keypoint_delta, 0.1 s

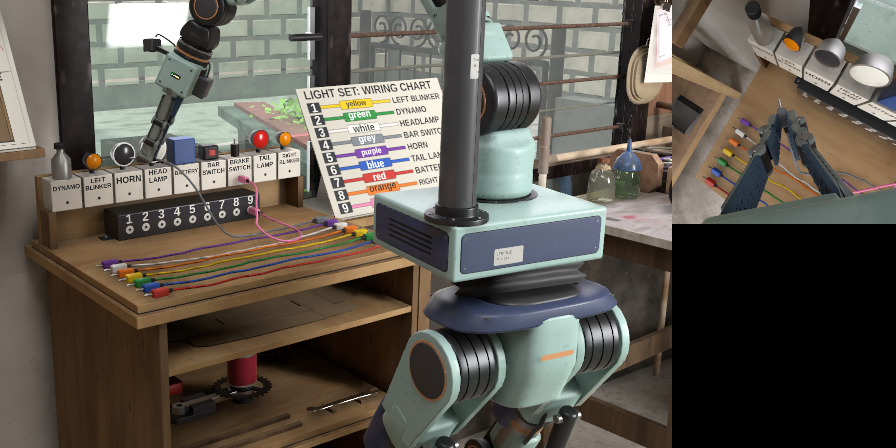R -330 326 1715, -43 90 6, 15 1 99, 12. Camera 530, 0 26 97, 100 -1 0

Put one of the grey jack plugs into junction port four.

R513490511506500537512500511
